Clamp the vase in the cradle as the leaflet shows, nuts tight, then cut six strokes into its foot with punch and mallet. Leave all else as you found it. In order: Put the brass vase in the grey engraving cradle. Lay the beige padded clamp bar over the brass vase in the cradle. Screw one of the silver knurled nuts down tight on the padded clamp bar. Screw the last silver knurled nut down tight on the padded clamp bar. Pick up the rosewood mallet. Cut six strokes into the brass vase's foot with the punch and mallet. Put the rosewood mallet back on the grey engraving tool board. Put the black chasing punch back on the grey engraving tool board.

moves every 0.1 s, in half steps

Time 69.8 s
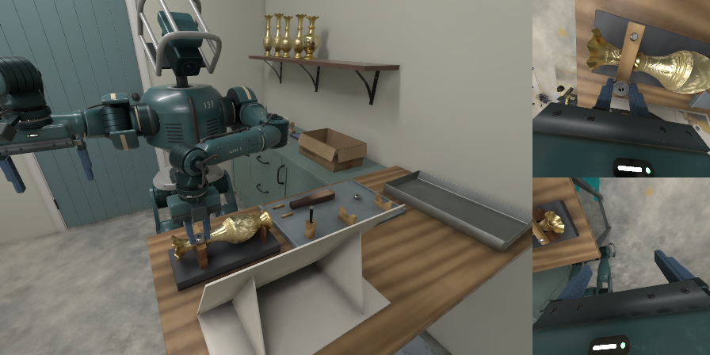C527 R389565368501600500412500453110e326542394 L462605370500600500589500545027e507553430

L500500500500524500500
L502500501500518500500
L502500501500516500500
L502500501500514500500
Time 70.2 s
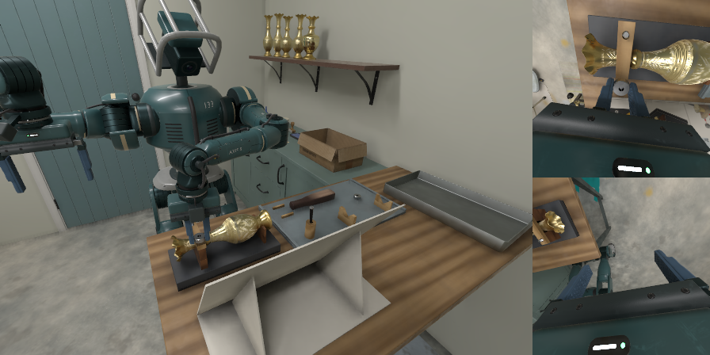C527 R389565368501600500412500453110e326542394 L461605370500600500594500533026e507553430

L502500501500514500500
L502500501500522500500
L502500501500534500500
L500500500500494500500
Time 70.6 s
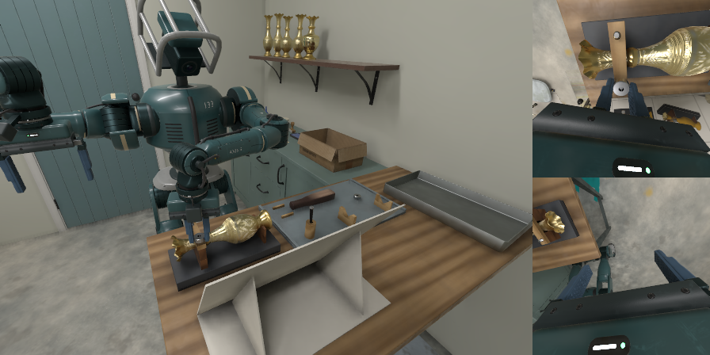C527 R389565368501600500412500453110e326542394 L461605370500600500598500518026e507554430

hold
hold
hold
hold
L500500500500514500500
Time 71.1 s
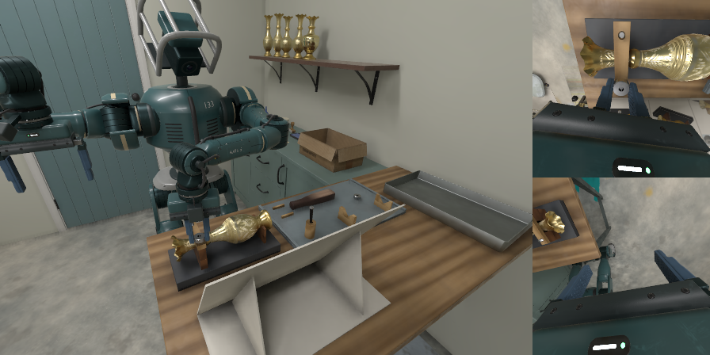C527 R389565368501600500412500453110e326542394 L461605370500600500596500527026e507554430

L500500500500528500500
L500500500500536500500
L500500500500538500500
L500500500500540500500
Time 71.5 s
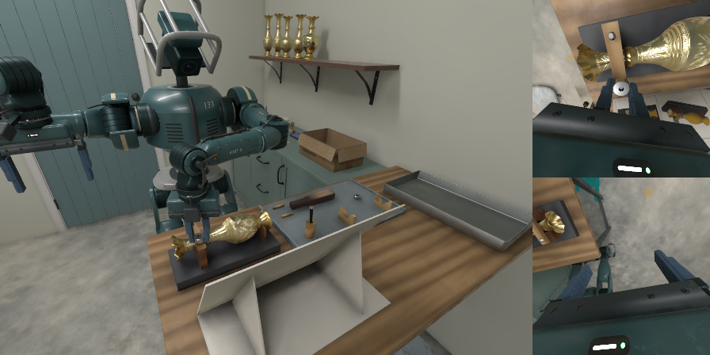C527 R389565368501600500412500453110e326542394 L461605370500600500600500506026e507554430

L500500500500540500500
L500500500500540500500e503496500
L500500500500540500500
L500500500500540500500
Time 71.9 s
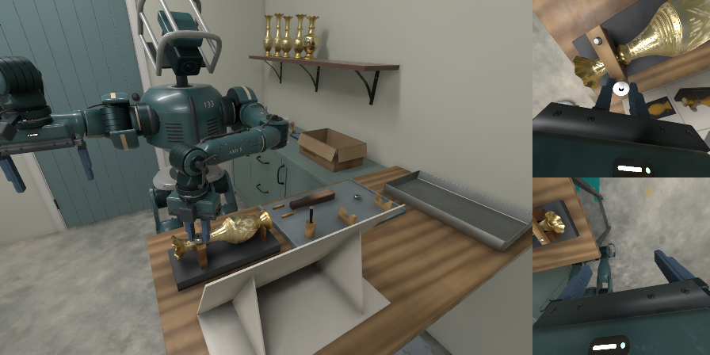C527 R389565368501600500412500453110e326542395 L461605370500600500598500479027e507554430

L500500500500536500500
L500500500500524500500
hold
hold
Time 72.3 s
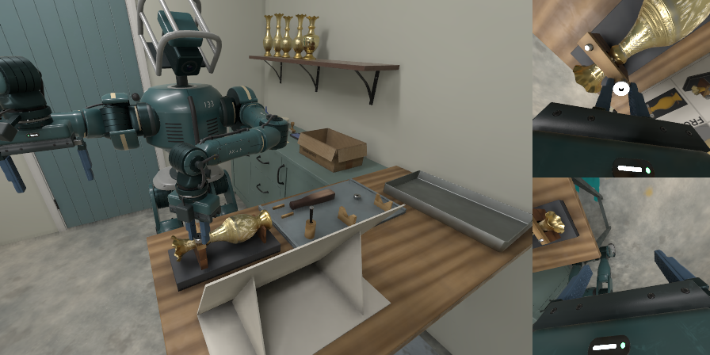C527 R389565368501600500412500453110e326542395 L461605370500600500593500463027e507554430

L500500500500500500515
hold
hold
hold
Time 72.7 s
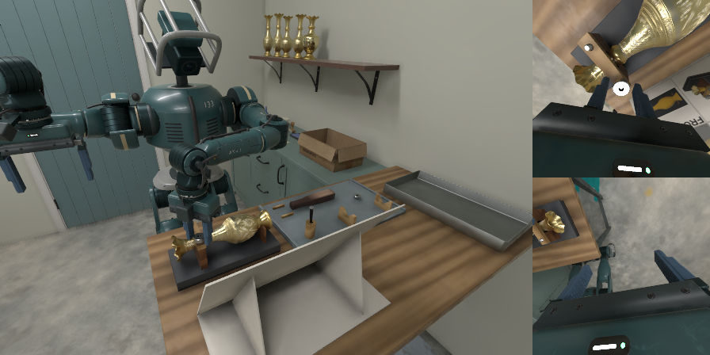C527 R389565368501600500412500453110e326542395 L461605370500600500593500463042e507554430

hold
hold
L503466503500496500500
L511436509500488500500
L538444526499478502500e544468518
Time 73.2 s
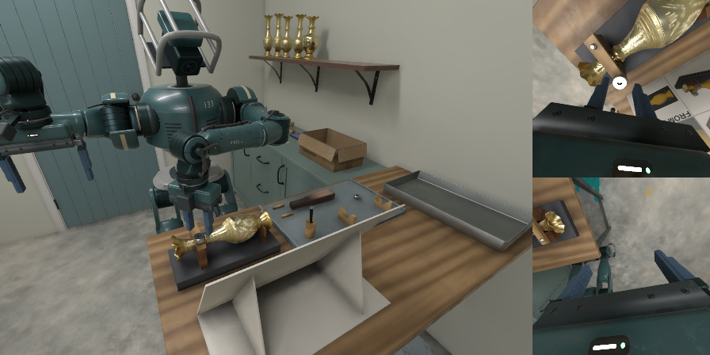C527 R389565368501600500412500453110e326542395 L463597372500600500595500468042e508551430

L569474549500468500500e581482540
L589494562500464500500
L593502566502464501500
L592506567502464501500
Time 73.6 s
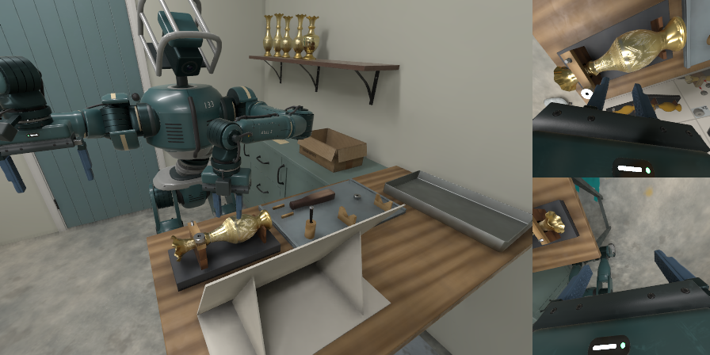C527 R389565368501600500412500453110e326542394 L479595382500600499599500490042e526549440

L594506569503464500500
L595506567503464500500e576502580
L595506567503464500500
L595506567501464498500
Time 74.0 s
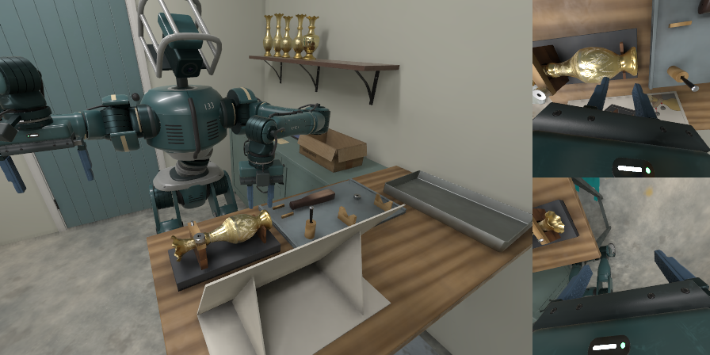C527 R389565368501600500412500453110e326543394 L501596397500600500598500519042e543551456

L594504569500464500500
L594506569500464500500
L593508566502464501500
L593512566503464500500e532500593
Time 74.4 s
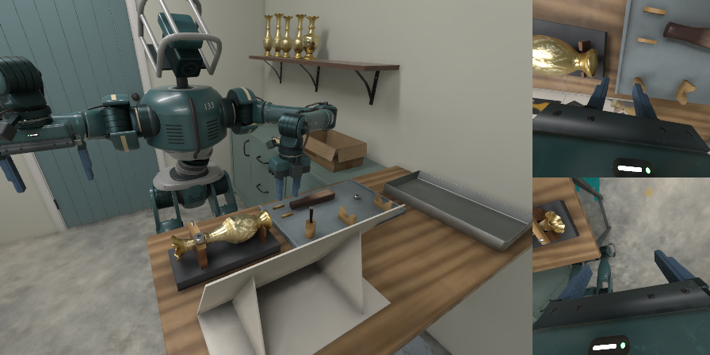C527 R389565368501600500412500453110e326543394 L521598411499600500590501544042e554553476

L593512566501464498500
L593514566501464498500
L591516566500464500500
L592518565500464500500
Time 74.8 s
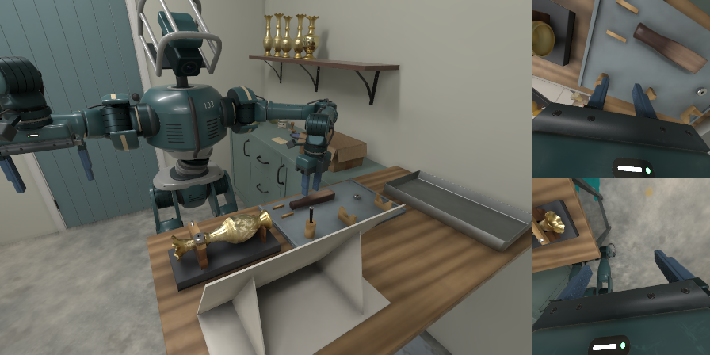C527 R389565368501600500412500453110e326542394 L541601425500600499575501566042e558554495

L592520565500464500500
L592522565501464498500
L592522565501464498500
L592522565500466500500
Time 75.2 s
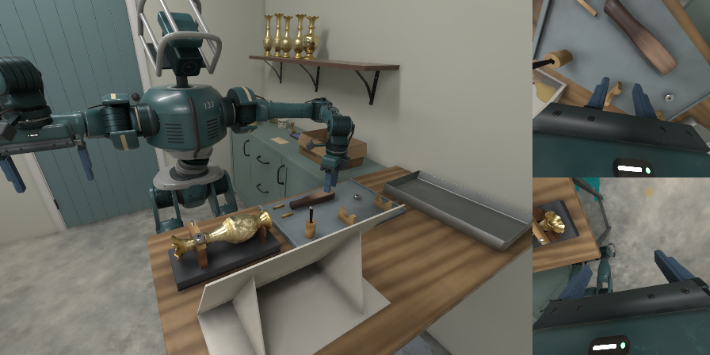C527 R389565368501600500412500453110e326542394 L560605438500600500555500583042e558555512

L592522567500466500500
L592522565501464498500
L592522565501464498500
L592522565500464500500
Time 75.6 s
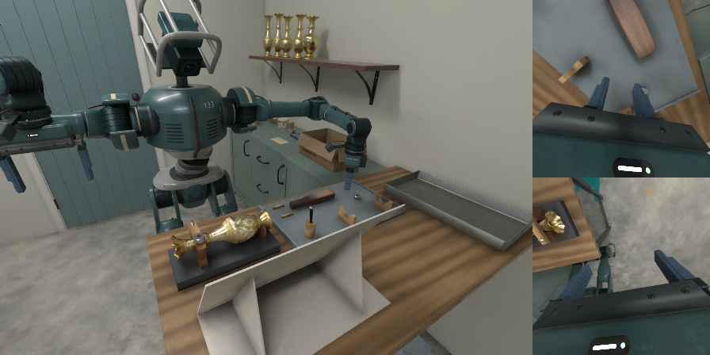C527 R389565368501600500412500453110e326542394 L580610452500600500532500595042e556556522

L589522565500466500500
L577518555501470498500
L561514542501476498500
L535508523
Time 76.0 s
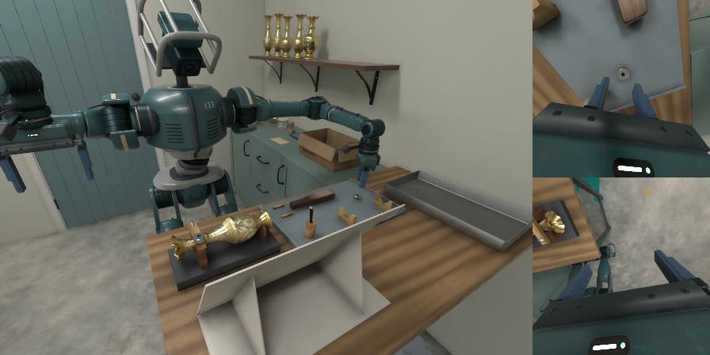C527 R389565368501600500412500453110e326542394 L595614462499600500512500599042e555556526

L512504507500496500500
L500500500
hold
Re496492502 L500504500501500498504e500492503
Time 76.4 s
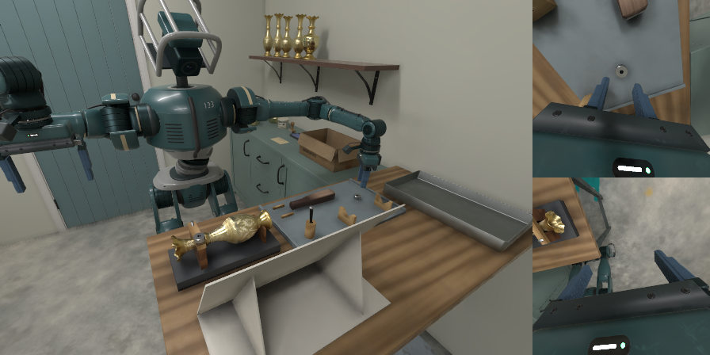C527 R389565368501600500412500453110e326542394 L595614463499600500512500599042e555556526

L496526499e500494500
L492550501e500500500
L493558502498500499500
L497552500
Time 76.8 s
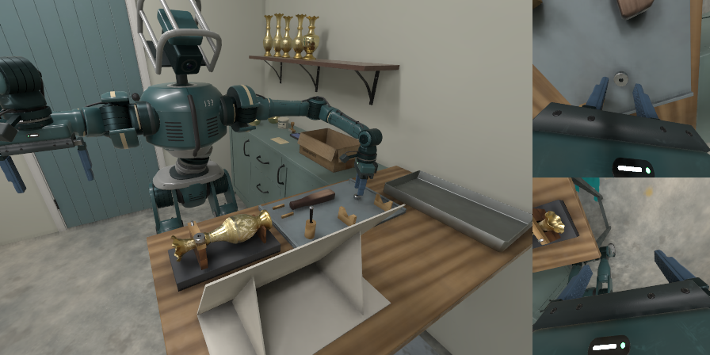C527 R389565368501600500412500453110e326541395 L594623463500600500512500599046e555556526

L500544500
L500536500
L500520500
L500506500
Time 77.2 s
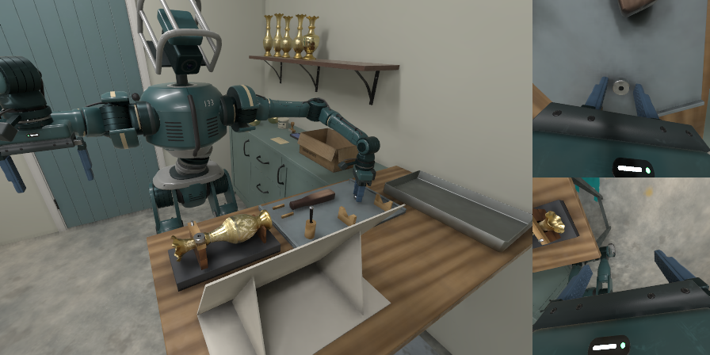C527 R389565368501600500412500453110e326541395 L594630463501600500512500599046e555558525

L500500500
hold
L500500500500500500460
L500500500500500500460
L500500500500500500460
hold
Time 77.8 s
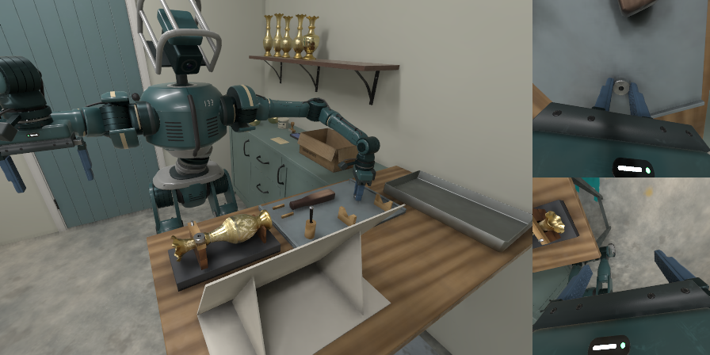C527 R389565368501600500412500453110e326541395 L594630463501600500512500599027e555558525

hold
hold
L500496500
L494468498500494500500
L485442490500484500500
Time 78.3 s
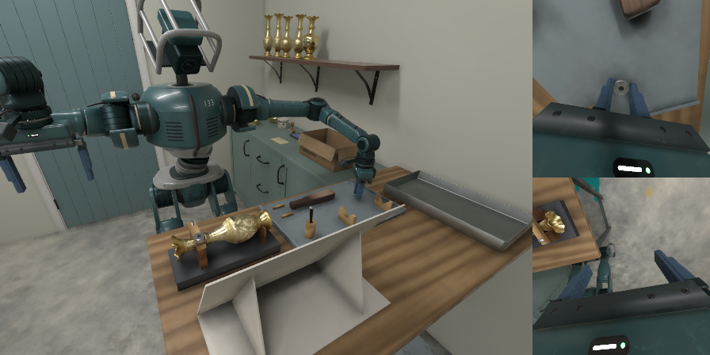C527 R389565368500600500412500453110e326541395 L594625462501600500509500600027e555557526

L456442475500474500500
L425462459502468501500
L408474448502464501500
L403478444500462500500
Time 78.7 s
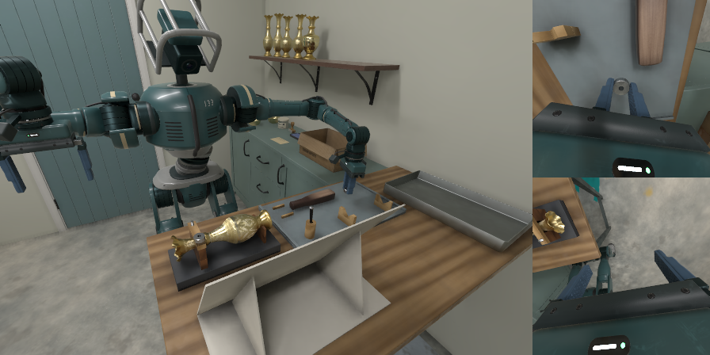C527 R389565368501600500412500453110e326541395 L578617454501600500485500599027e555556526

L401480445499462502500
L402480446499462502500
L402480446499462502500e511500458
L402480446502462501500e512500448
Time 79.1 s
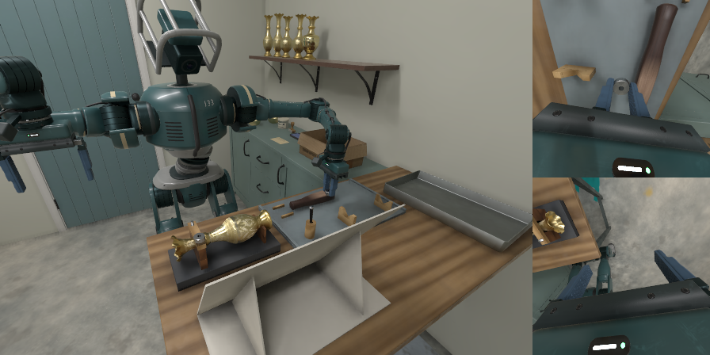C527 R389565368500600500412500453110e326541395 L557613443501600500459501591027e557557519

L402480446502462501500e511504439
L402480446500462500500e509506429
L403480444499462502500e507500425
L402480443499462502500e503502417
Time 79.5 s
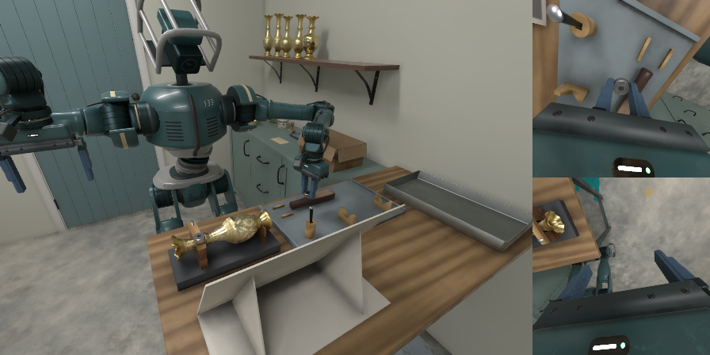C527 R389565368500600500412500453110e326541395 L536609431501600500436500577027e559557505

L402478446500462500500
L402478446500462500500
L402480446499462502500
L403480444499462502500
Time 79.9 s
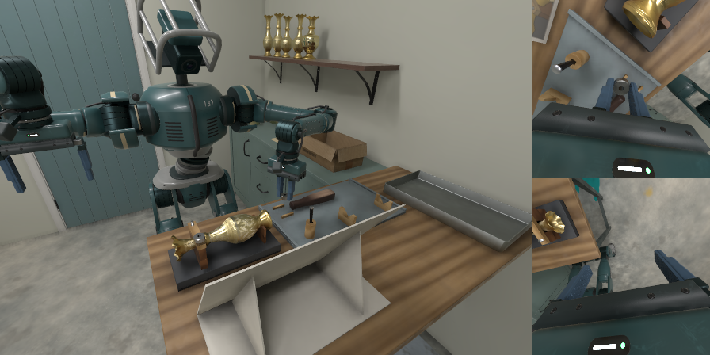C527 R389565368500600500412500453110e326541395 L516605420501600500417501556027e557558485

L403480444500462500500
L402480446502462501500e463490400
L402480446500462500500e456486405
L404478447499462502500e448486406
